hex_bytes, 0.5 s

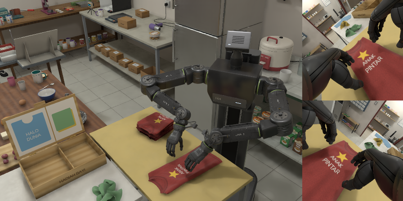R 93 1055 1171, 11 98 -15, -68 -4 -73, 52, tips 12 7 104, 18 71 105, 3 72 105, -11 72 102, -23 74 91. L 163 1055 1077, -8 99 13, 90 1 44, 53, tips 13 -6 104, 18 -72 105, 3 -72 105, -11 -73 102, -23 -74 92. Base. Camera 1138, -2 53 85, 100 4 0

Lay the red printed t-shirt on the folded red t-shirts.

7FC80081F8007FB84658F8008008008008008008008008008008008008008008007FF80182282381779A58A800800800800800800800800800800800800800800800800800800
